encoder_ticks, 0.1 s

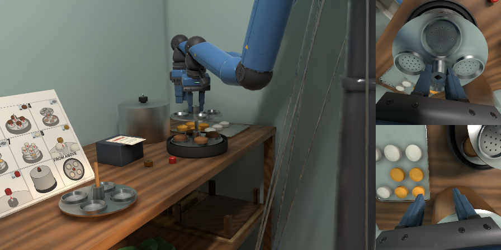R joints 15 17 93 0 -110 -10, 514 -332 162, 0 0 -100, 9 100 0, 57. L joints -46 15 94 5 -94 -20, 411 -158 160, 11 -25 -96, 92 39 0, 29. Torso joints 786. Base. Camera 55 1144 398, 28 -93 -22, -96 -28 -4
2217,2236,3109,2046,799,1936,57,1525,2218,3112,2110,983,1824,29,786,0,0,2048

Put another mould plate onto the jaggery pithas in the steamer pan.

2217,2237,3106,2046,800,1936,57,1526,2211,3075,2109,1028,1818,0,786,0,0,2048
